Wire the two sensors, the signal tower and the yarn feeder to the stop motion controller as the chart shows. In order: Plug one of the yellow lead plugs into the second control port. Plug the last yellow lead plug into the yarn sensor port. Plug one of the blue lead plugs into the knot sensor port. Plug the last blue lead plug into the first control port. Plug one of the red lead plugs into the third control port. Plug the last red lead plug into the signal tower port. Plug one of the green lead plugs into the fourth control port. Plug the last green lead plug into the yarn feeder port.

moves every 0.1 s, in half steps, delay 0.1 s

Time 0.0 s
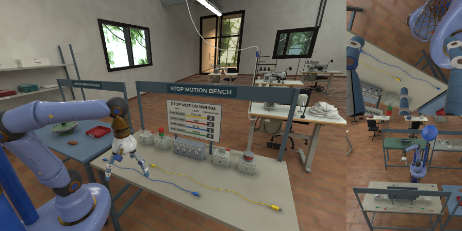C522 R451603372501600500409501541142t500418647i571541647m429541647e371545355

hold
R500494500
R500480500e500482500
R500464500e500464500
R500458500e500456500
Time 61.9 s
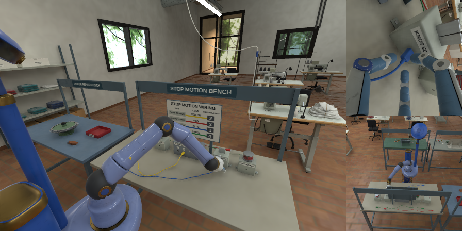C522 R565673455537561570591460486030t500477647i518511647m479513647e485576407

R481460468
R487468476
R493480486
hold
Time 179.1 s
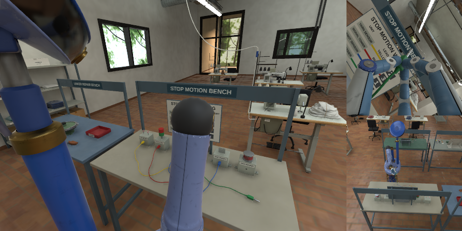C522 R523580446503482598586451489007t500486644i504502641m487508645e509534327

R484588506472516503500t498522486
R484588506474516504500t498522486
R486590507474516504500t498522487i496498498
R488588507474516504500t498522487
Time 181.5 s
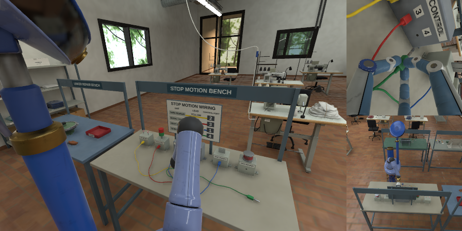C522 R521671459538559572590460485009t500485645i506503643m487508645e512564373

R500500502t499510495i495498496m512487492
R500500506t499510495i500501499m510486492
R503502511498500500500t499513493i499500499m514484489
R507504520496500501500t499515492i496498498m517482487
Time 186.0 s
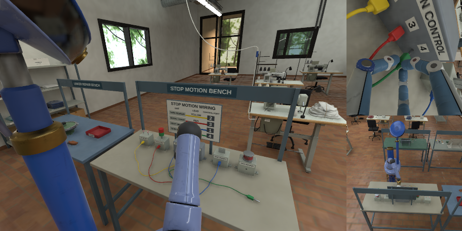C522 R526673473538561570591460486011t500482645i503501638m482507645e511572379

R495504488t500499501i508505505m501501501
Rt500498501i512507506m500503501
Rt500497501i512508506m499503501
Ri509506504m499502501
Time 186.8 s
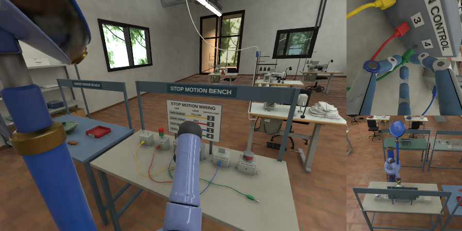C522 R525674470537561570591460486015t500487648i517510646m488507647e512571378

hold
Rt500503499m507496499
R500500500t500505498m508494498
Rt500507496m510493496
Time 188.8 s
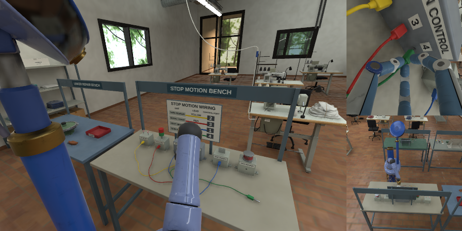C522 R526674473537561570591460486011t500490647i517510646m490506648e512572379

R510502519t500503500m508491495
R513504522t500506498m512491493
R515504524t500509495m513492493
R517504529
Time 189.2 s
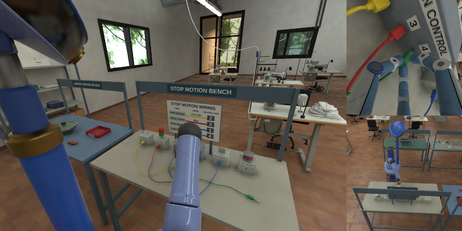C522 R527674474537562569591461487013t500489649i517510646m489504648e512573379

hold
R516502527t500504498m507500498
Rt500506498m511500497
R509500513t500507497m514499495
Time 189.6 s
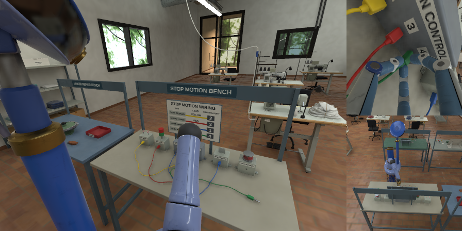C522 R528674476537562569591461487012t500490647i518510646m489505648e512574380

Rt500509497m515499495
R509500513t500510496
Rt500510496m515499494
hold
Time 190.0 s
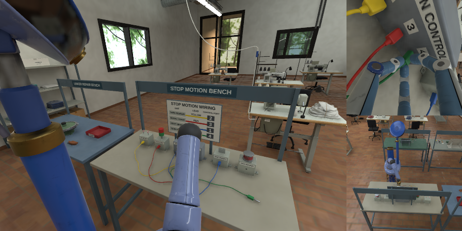C522 R527674476537562569591461487011t500492647i518510646m489507648e512574380

Rt500498499i498499500m502498498
R512500511t500489499i498499501m495502498
R508500508t500483499i501501501m490505498
R502500500t500484499m490507498
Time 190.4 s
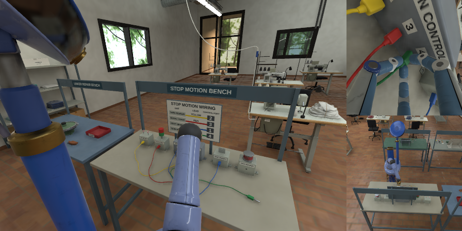C522 R528674476537561570591460486014t500487646i516510646m487506646e512574380

R496500491t500488500i502501500m492506499
R490492481t500499501m498502501
R487482476t500504501m501500502
R484470471
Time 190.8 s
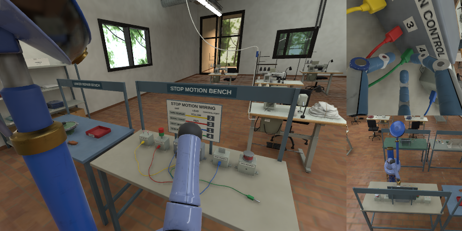C522 R527673474537561570591460486032t500474646i518511647m479512646e512573379

R482460467t500503500m502499500
R483462469
R487472476t500501500
R495484488
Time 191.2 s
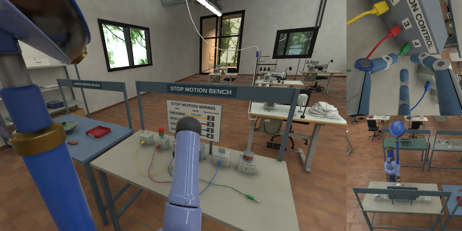C522 R524665468537561570591460486027t500478647i518511647m481511647e510565374

R499494496
hold
R500500500
Rt500499500i501500500
R500498498500502500500t500497500i502501500m498501500
R499498496500506500500
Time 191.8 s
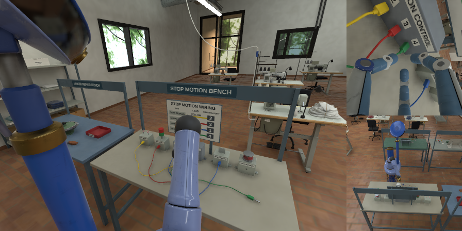C522 R523664467537561570591460486027t500479647i518511647m481511646e509562372

R500496492500514500500i502501500
R503494486500520502500e489498501
R507492481500526502500e487498501
R513492474498532501500
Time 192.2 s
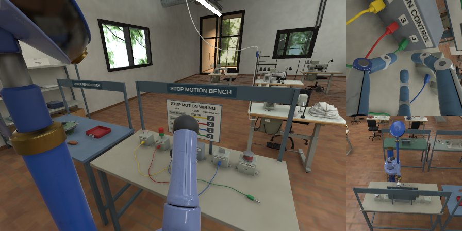C522 R523664465543561566589461478032t500476647i521512647m479512647e508562372

R518492467498536501500
R526492463498536501500
R535494459498536501500
R542496457498536501500
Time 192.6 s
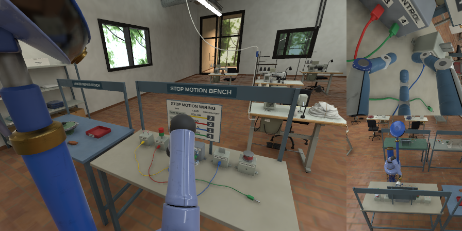C522 R528662458557563553582462457032t500476647i521512647m479512647e505561372

R548496454498536501500
R553496451498536501500
R556498448498536501500
R560498449500536502500
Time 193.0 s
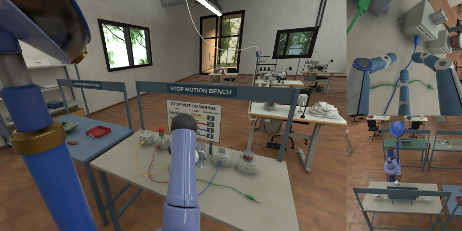C522 R538661447568564535569462438032t500476647i521512647m479512647e506560371

R564500448500536502500
R565502446500536502500
R567502447498536501500
R566504449497536503500
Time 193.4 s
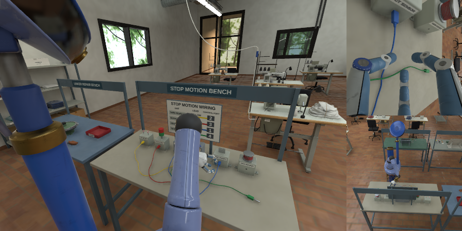C522 R552661435574566517551463422032t500476647i521512647m479512647e511560370

R566504449500536502500
R566506450500534502500
R563506454500534502500
R563508456501536502500
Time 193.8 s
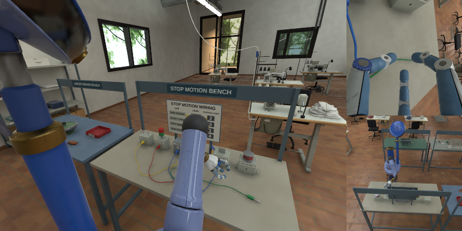C522 R566662424574567497529463412032t500476647i521512647m479512647e517561369

R558510457501536502500
R553512462500534502500
R550514465500534502500
R545514470501534502500
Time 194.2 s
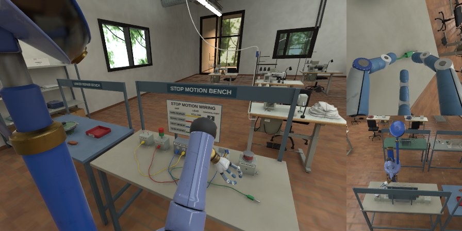C522 R579665414569569478506464407032t500476647i521512647m479512647e524565370

R539516475501534502500
R532516479501534502500
R524516485502532500500
R517516490500528500500
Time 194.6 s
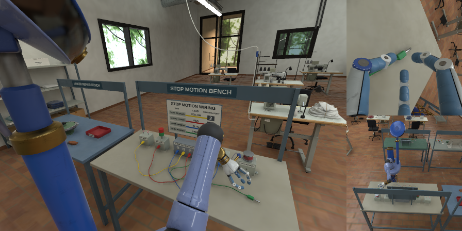C522 R587668408560570461482464408032t500476647i521512647m479512647e531572372

R512514493500522500500
R507510496500514500500
R502504499500508500500
hold
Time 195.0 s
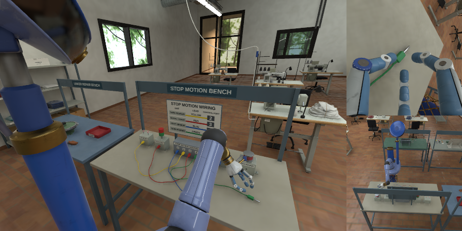C522 R590671406552570452467465412032t500476647i521512647m479512647e534579374

R500500500
hold
hold
R501502496
R504508493502498500500
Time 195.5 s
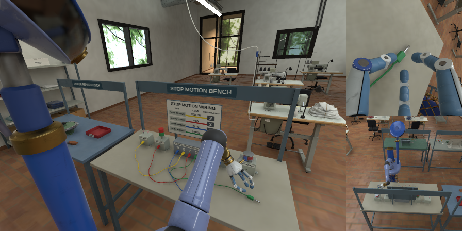C522 R590672406552570451466465413032t500476647i521512647m479512647e534579375

R507516487502496500500
R509522480500494500500
R509526480500494500500
R506528483500494500500
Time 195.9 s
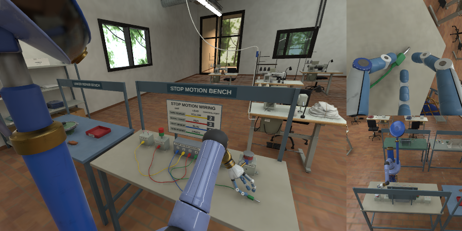C522 R591676403553571453469465412032t500476647i521512647m479512647e535579374

R504524491
R503520495
R503516497
R502512499
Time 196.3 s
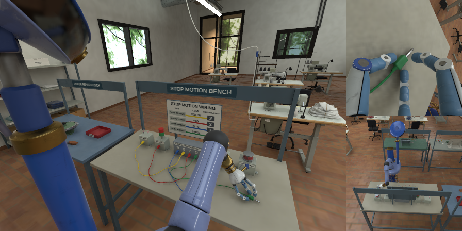C522 R593681401554571454470465411032t500476647i521512647m479512647e536580374

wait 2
Ri499500500
Rt500504501i494497500m504497500
R500506498t500510501i490494500m509494500
Rt500503499i493496497m506496498
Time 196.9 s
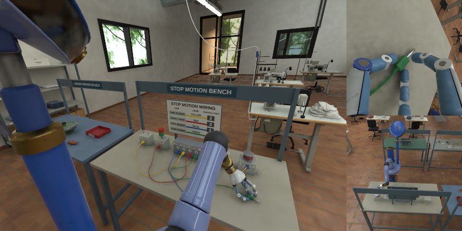C522 R593681401554571455470465411029t500478646i520511647m480512646e536581374

Rt500513494i481489489m518488490
Rt500519488i474485480m527483480
Rt500522488i476486482m527482480
Rt500518490i485491490m523483483
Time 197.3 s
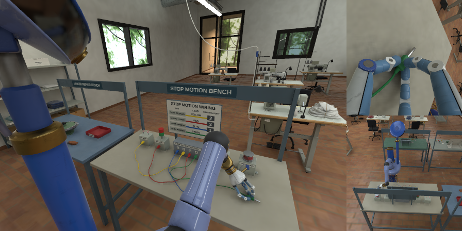C522 R593682400554571454470465411009t500485645i506503641m487510645e537581374

Rt500520488i484491489m525482480
Ri485491489m525481479
hold
R498500501
R498496501
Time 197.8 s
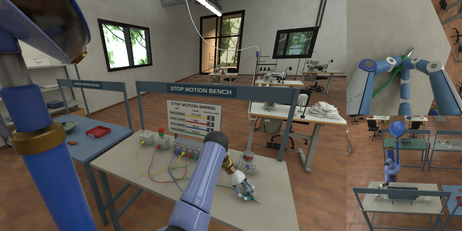C522 R593682400554570454470465411007t500486645i504502640m488509645e537581374

R500488500500498502500
R500482500500492500500i487492491m525480479
R498478500500486500500t500515492i495496497m518483486
R498478501498478500500t500514493i496497499m517483487
